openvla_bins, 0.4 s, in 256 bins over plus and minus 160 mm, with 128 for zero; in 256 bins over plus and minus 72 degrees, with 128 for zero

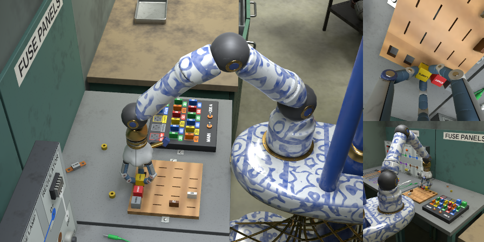R -127 172 1535, 0 74 67, -7 67 -74, 25, tips 0 -19 145, 19 10 146, -19 10 146. Base. Camera 1212, 1 -74 -68

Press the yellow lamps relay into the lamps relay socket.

130 93 112 128 128 128 19 128 128 128 128 128 128 128 128 128 128 128 128
